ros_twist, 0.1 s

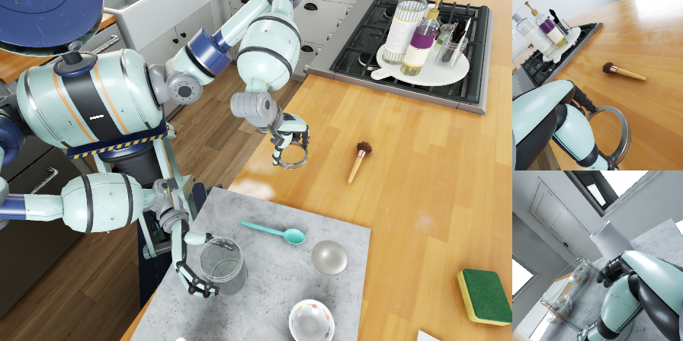R 542 213 974, 55 80 -24, 82 -57 0, 77, tips 15 1 125, 20 93 126, 4 94 125, -13 92 122. L 314 454 999, 0 -2 -100, 33 -94 2, 58, tips 15 3 125, 15 -96 127, 7 -44 65, -10 -41 57. Camera 770 258 1550, -61 13 -78, 28 96 -6

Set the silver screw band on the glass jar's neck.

right_twist: {linear: {x: 0.000, y: 0.000, z: 0.000}, angular: {x: 0.00, y: 0.00, z: 0.00}}
right_gripper: {position: 0.062}
right_thumb: {thumb_x: 0.000, thumb_y: 0.000, thumb_z: 0.000}
right_index: {index_x: 0.000, index_y: 0.000, index_z: 0.000}
right_middle: {middle_x: 0.000, middle_y: 0.000, middle_z: 0.000}
right_ring: {ring_x: 0.000, ring_y: 0.000, ring_z: 0.000}
left_twist: {linear: {x: 0.126, y: -0.121, z: 0.191}, angular: {x: 0.00, y: -0.01, z: -0.63}}
left_gripper: {position: 0.043}
left_thumb: {thumb_x: 0.000, thumb_y: 0.000, thumb_z: 0.000}
left_index: {index_x: 0.000, index_y: 0.000, index_z: 0.000}
left_middle: {middle_x: 0.000, middle_y: -0.010, middle_z: -0.015}
left_ring: {ring_x: 0.000, ring_y: 0.000, ring_z: 0.000}
